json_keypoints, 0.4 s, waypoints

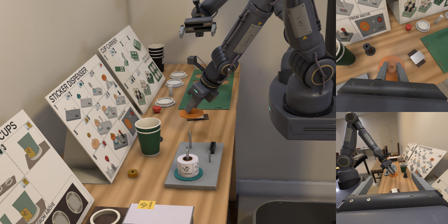R 449 -115 1074, -2 99 -15, 100 2 -3, 110. L 438 195 899, 53 -29 -80, -48 -88 0, 26. Base. Camera 237 1505 1444, 19 -90 -39, -98 -18 -7
{"right": {"points": [452.3, -233.8, 1092.6, 384.5, -116.5, 1076.4, 514.4, -114.0, 1072.3]}, "left": {"points": [375.1, 229.3, 995.4, 427.5, 174.8, 899.4, 449.4, 214.8, 899.5]}, "base": [0.0, 0.0, 0.000]}

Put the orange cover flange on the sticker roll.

{"right": {"points": [452.3, -233.8, 1092.6, 384.6, -116.5, 1076.3, 514.5, -114.0, 1072.4]}, "left": {"points": [345.6, 302.6, 1027.9, 417.3, 288.9, 932.1, 418.3, 308.9, 932.1]}}
